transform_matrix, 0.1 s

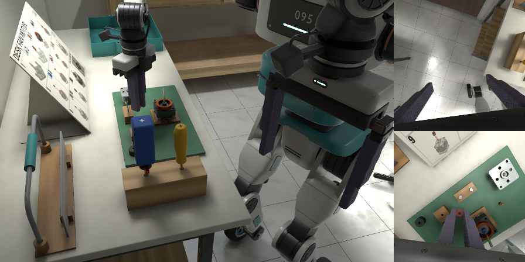R 420 -308 85, 1 0 -100, -94 -34 -1, 17. L 505 270 301, 0 0 -100, 0 -100 0, 128. Base. Camera 875 441 652, -54 -59 -61, -75 66 3
right matrix: 0.336 -0.942 0.008 0.420 -0.942 -0.336 0.004 -0.308 -0.001 -0.009 -1.000 0.085; gripper: 0.017
left matrix: 1.000 0.001 -0.001 0.505 0.001 -1.000 0.000 0.270 -0.001 0.000 -1.000 0.301; gripper: 0.128
base: 0.000 0.000 0.000

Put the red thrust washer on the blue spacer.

right matrix: 0.538 -0.843 -0.004 0.396 -0.843 -0.538 -0.002 -0.303 -0.001 0.004 -1.000 0.117; gripper: 0.011
left matrix: 1.000 0.001 0.000 0.504 0.001 -1.000 0.000 0.270 0.000 0.000 -1.000 0.302
